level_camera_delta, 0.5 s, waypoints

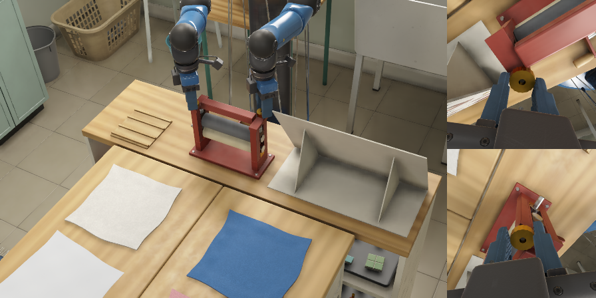R -173 1136 1411, -1 100 -1, -19 0 98, 31. L 39 1135 1359, 0 100 0, -32 0 95, 31. Base. Camera 1342, -5 69 73, 100 7 0

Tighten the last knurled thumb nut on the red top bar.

R501500503500566499491 L500500495500576500490 B500500500
